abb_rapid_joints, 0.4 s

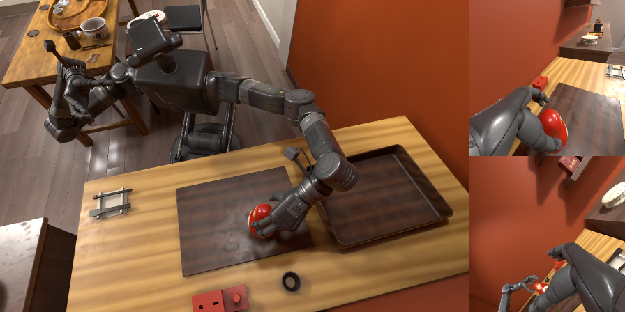R joints 92 38 -11 141 -114 79 -46, 418 -74 345, 14 99 6, 99 -14 -5, 96, tips 15 -12 123, 21 106 124, 4 106 125, -13 107 122, -28 104 102. L joints -40 120 76 50 134 -86 -15, 608 431 169, -18 -46 -87, -94 35 1, 76, tips 15 -1 125, 24 -92 125, 6 -93 125, -10 -40 66, -22 -40 59. Torso joints 80. Base. Camera 825 419 795, -52 -14 -85, -18 98 -5
T_ROB_R: MoveAbsJ [91.7,37.6,-11.2,141.0,-113.6,78.8,-45.7], vmax, fine, tool0;
T_ROB_R: g_MoveTo 96.0;
T_ROB_R: Set_thumb [14.9,-12.0,123.1];
T_ROB_R: Set_index [21.1,105.6,124.2];
T_ROB_R: Set_middle [3.9,106.3,125.3];
T_ROB_R: Set_ring [-12.6,106.7,121.6];
T_ROB_R: Set_little [-28.2,104.4,102.2];
T_ROB_L: MoveAbsJ [-40.1,120.4,76.4,50.2,133.9,-86.0,-15.2], vmax, fine, tool0;
T_ROB_L: g_MoveTo 76.2;
T_ROB_L: Set_thumb [15.0,-1.4,124.5];
T_ROB_L: Set_index [23.7,-92.4,125.5];
T_ROB_L: Set_middle [5.9,-92.8,125.0];
T_ROB_L: Set_ring [-10.0,-40.2,65.8];
T_ROB_L: Set_little [-21.7,-39.5,59.0];
Set_torso [79.8];
Set_base [0.0,0.0,0.0];

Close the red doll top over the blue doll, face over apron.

T_ROB_R: MoveAbsJ [91.2,37.6,-11.2,141.1,-113.8,78.6,-45.8], vmax, fine, tool0;
T_ROB_L: MoveAbsJ [-33.5,121.1,81.0,51.1,129.9,-93.2,-7.8], vmax, fine, tool0;
T_ROB_L: g_MoveTo 79.4;
T_ROB_L: Set_thumb [15.1,0.5,124.4];
T_ROB_L: Set_index [23.7,-93.8,125.4];
T_ROB_L: Set_middle [5.9,-94.4,124.9];
T_ROB_L: Set_ring [-10.0,-40.4,65.2];
T_ROB_L: Set_little [-21.6,-39.6,59.3];
Set_torso [80.9];
Set_base [-0.2,0.0,0.0];
